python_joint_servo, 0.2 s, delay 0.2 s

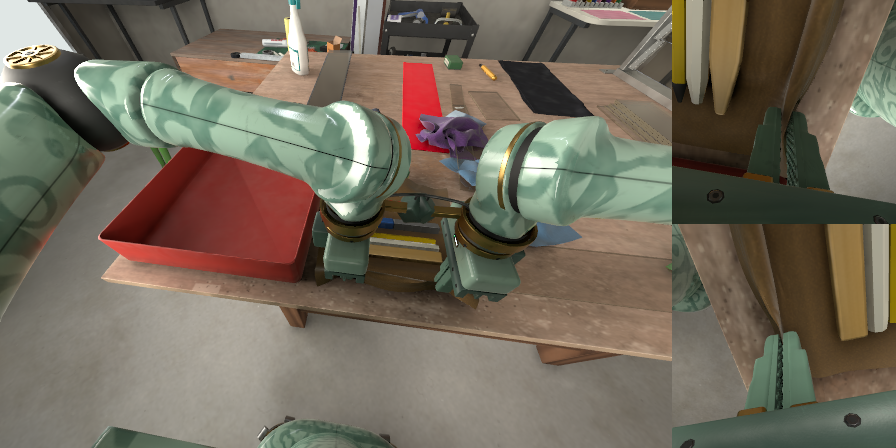R joints 111 40 -84 133 133 -116 41, 416 -133 36, -1 0 -100, 100 0 -1, 2. L joints 118 17 -92 120 129 -105 45, 419 16 36, 1 0 -100, -100 1 -1, 7. Torso joints 124. Base. Head 8 52. Camera 248 10 365, 61 9 -79, 14 -99 0
right.servo_j([1.931, 0.698, -1.475, 2.318, 2.320, -2.019, 0.721])
right.gripper.move(0.002)
left.servo_j([2.054, 0.294, -1.599, 2.086, 2.248, -1.836, 0.788])
left.gripper.move(0.007)
torso.move(0.124)
base.move(0.000, 0.000, 0.000)
head.move(0.139, 0.906)

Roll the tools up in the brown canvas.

right.servo_j([1.965, 0.693, -1.464, 2.235, 2.400, -2.037, 0.667])
right.gripper.move(0.000)
left.servo_j([2.074, 0.300, -1.580, 2.013, 2.328, -1.862, 0.722])
left.gripper.move(0.006)
